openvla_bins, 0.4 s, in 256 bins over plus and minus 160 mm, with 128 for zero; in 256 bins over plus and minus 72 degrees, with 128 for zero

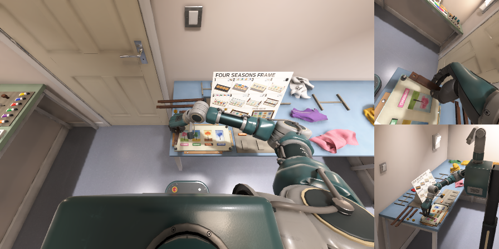R -54 35 695, 0 46 89, -98 -16 9, 14, tips 14 30 125, 23 59 126, 6 60 124, -10 43 56, -22 42 51. Base. Head 0 62. Camera 1494, 0 -47 -88

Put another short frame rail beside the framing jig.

154 90 147 128 155 180 0 128 129 127 128 128 128 128 128 128 128 128 128 128 128 128 128 128 128 128 128
